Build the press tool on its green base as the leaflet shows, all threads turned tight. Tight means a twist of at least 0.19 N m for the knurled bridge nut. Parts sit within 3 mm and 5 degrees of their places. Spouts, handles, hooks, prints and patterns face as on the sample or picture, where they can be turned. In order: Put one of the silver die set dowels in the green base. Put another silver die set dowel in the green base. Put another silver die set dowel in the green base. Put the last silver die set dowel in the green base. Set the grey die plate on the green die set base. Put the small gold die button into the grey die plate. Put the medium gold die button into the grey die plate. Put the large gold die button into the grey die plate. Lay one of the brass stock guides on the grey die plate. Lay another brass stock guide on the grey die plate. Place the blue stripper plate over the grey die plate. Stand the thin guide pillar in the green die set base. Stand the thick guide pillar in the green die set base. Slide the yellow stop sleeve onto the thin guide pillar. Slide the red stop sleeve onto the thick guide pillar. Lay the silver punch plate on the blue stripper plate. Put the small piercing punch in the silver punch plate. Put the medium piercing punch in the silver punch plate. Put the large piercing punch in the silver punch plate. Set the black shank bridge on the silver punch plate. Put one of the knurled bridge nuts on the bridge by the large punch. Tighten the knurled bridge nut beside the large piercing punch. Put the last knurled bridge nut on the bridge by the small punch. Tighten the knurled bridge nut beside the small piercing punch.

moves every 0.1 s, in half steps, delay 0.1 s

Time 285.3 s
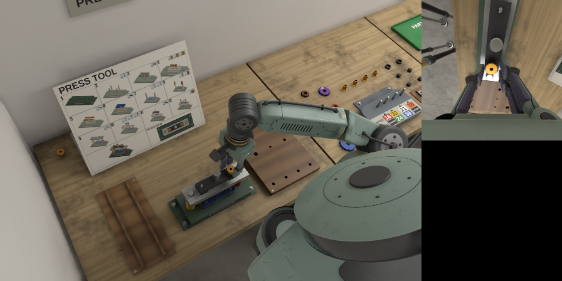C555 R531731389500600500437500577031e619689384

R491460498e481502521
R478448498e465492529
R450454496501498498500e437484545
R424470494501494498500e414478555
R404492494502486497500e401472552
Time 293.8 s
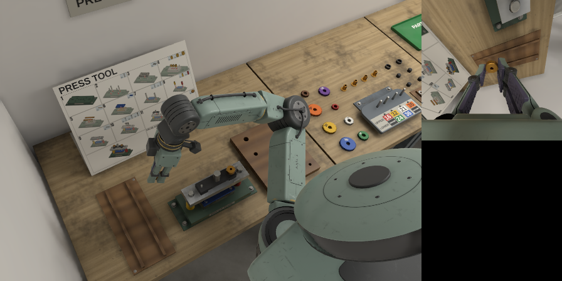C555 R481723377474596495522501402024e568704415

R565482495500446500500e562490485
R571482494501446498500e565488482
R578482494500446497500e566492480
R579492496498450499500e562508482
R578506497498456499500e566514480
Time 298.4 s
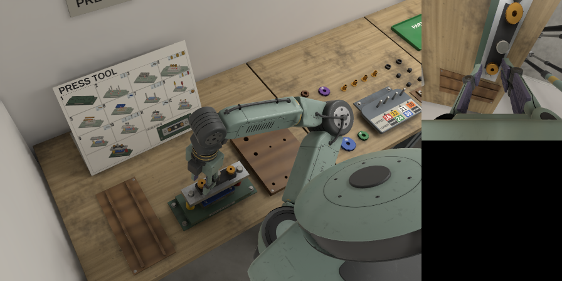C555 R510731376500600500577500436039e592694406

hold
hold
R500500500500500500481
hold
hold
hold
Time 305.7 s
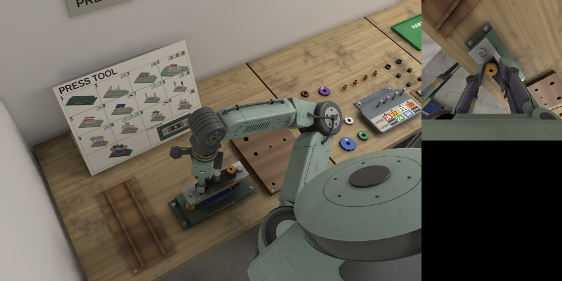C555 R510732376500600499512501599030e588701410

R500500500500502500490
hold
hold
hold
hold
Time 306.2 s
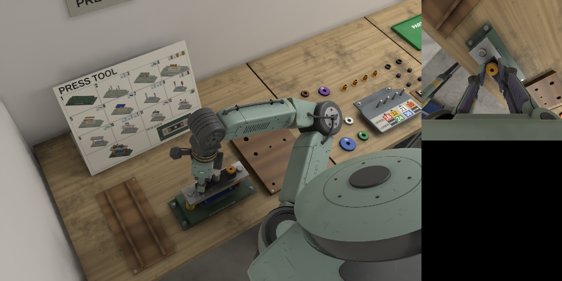C555 R510732376500600500512500599024e588701410

hold
R499500502500500500495
hold
hold
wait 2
R500500500500544500500e520468480
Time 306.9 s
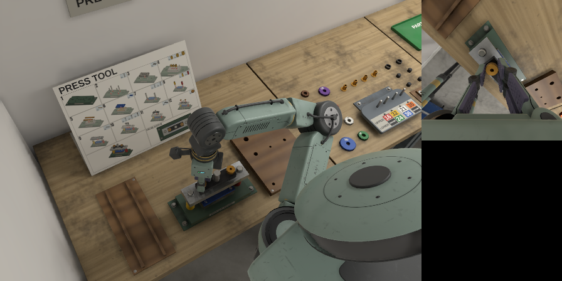C555 R510732376501600499512501599023e588701410

R500500500500586500500e538438461
R500500500501604498500
R502500501501608498500e525448464
R500500503500608500500e512480484
R499500502501606498500e504492495
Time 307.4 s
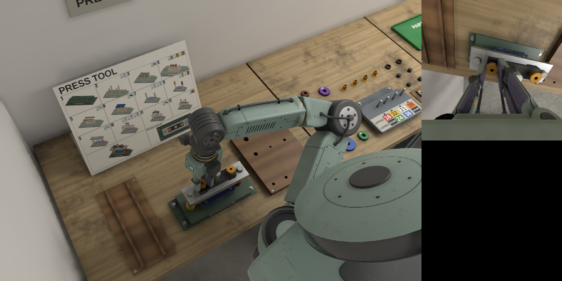C555 R510732376500600499579500561023e595689402

R499500502501608498500e498498499
R500500500501606498500e501498498
R500500500501606498500e500498500
R500500500501606498500e498502503
R500500500501606498500e499502502
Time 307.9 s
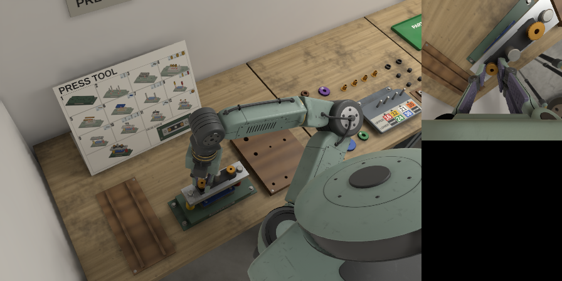C555 R510732376500600499595500469023e595688401

R500500500501608498500e498504503
R500500500501608498500e501496498
R500500500500608500500e500498500
R500500500500610500500e501498498
R500500500500608500500e500500500
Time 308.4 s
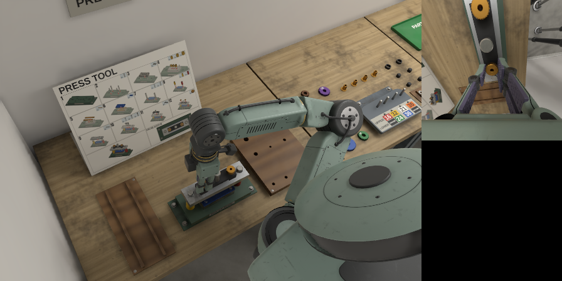C555 R510732376500600500536500407023e595688401

R500500500498606499500e498504503
R500500500498606499500e499502502
R500500500501606498500e502492494
R500500500501606498500e500496497
R499500502500608500500e501498498
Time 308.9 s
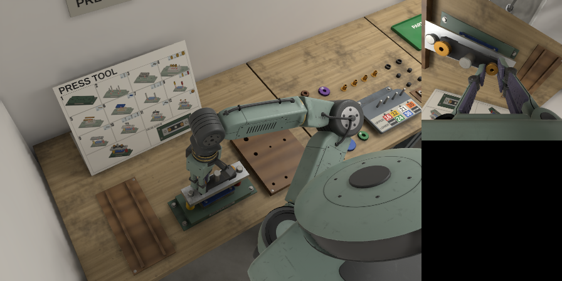C555 R510732376500600499443500418023e595687401

R499500502500608500500e500500500
R500500500501608498500e498502503
R500500500501606498500e499500502
R500500500501608498500e499502502
R500500500501608498500e503490492
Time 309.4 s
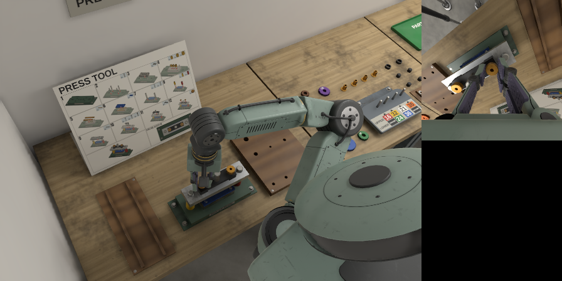C555 R510732376500600499401501511023e595688401

R499498502501608498500e503486490
R500498500501600498500e509472479
R500498500500566500500
hold
R499498502500504500500
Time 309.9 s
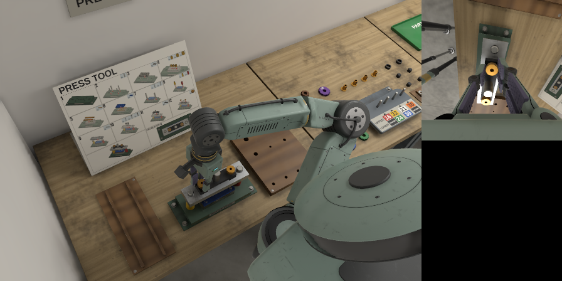C555 R510732376500600499436501577023e597684398

hold
R500498500500500500510
R500498500500500500507
hold
hold
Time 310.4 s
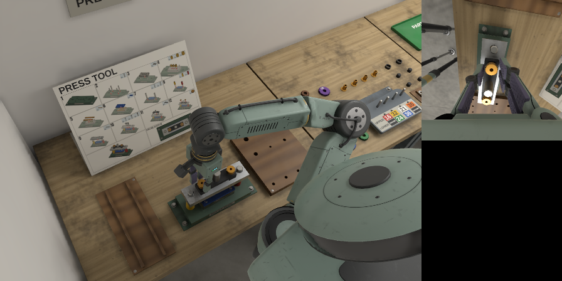C555 R510732376500600499437501578031e597683397

R500502500500492500500
R500502500500456500500
R500500500500416500500
R500500500500396500500
R500500500500394500500e470560542
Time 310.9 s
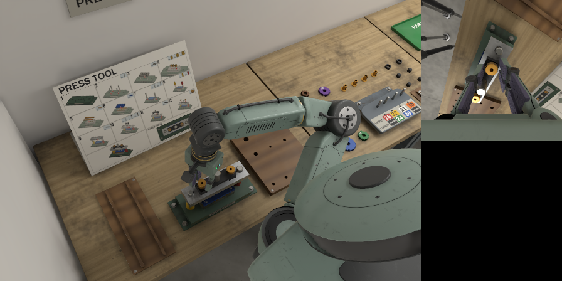C555 R510732376501600499412501547031e594689402

R500500500499392502500e485530519
R500500500499392502500e496508505
R500500500500392500500e500498500
R500500500500392500500e497500500
R500500500500394500500e501496498
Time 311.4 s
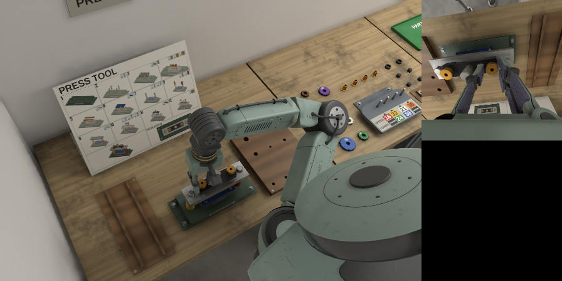C555 R510732376501600499412500452031e591697408

R500500500499394502500e499502502
R500500500499394502500e500500500
R500500500500390500500e500500500
R500500500500394500500e501498498
R500500500499394502500e504494495
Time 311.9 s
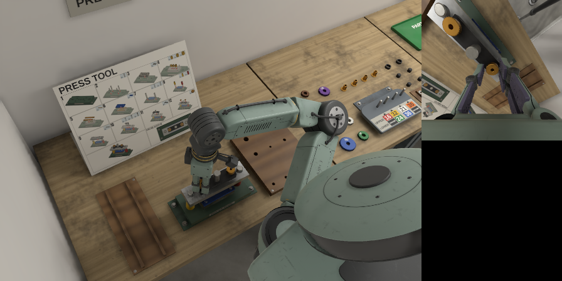C555 R510732376501600499491500400031e591697408

R500500500499392502500e501498498
R500500500500394500500e496506505
R500500500500394500500e498502503
R500500500499392502500e500500500
R500500500499394502500e501498498
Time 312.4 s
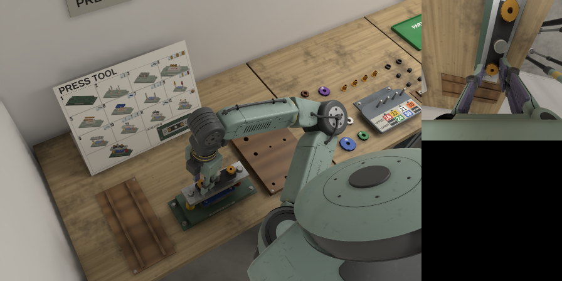C555 R510732376501600499578499437031e590697408

R500500500499392502500e502496497
R500500500500392500500e503498500
R500500500502392501500e495506504
R500500500499394502500e499504502
R500500500499392502500e498500499
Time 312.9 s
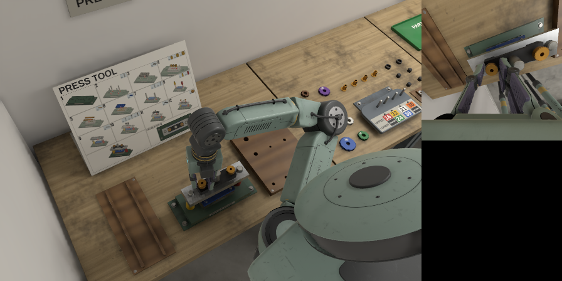C555 R510732376500600500595500530031e590697408

R500500500500394500500e503498500
R500500500500394500500e501496498
R500500500499392502500e501500498
R500500500499400502500e496510505
R500500500500436500500
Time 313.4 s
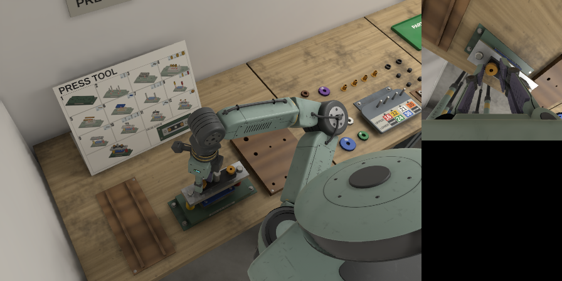C555 R510732376500600499528501596031e590697408

R498500499500478500500
hold
hold
R502500501500500500489
hold
hold
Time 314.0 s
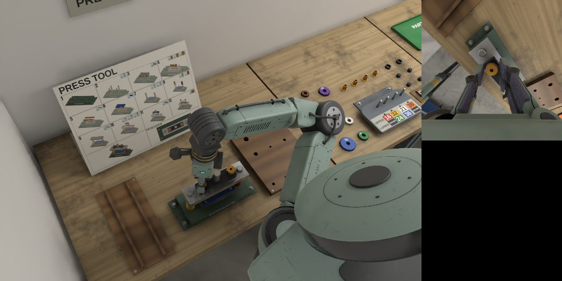C555 R510732376500600499510501600030e589699409

hold
hold
R500500500500500500495
hold
hold
R502500501500544500500e518470481
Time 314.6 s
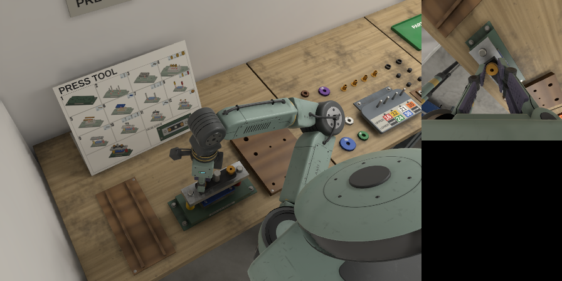C555 R510732376500600499509501600023e589699409

R502500501501588498500e532438462
R500500500501608498500
R499500502501608498500e518458471
R500500503501610498500e507484488
R502500501501608498500e500500500
